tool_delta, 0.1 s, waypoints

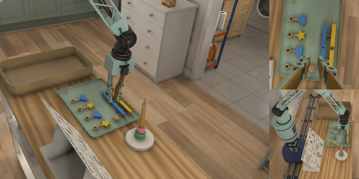R -36 832 1093, -11 99 2, 84 8 54, 26. Camera 946, 5 58 81, 100 -9 0

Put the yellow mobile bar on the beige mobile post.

R517561517495495496500
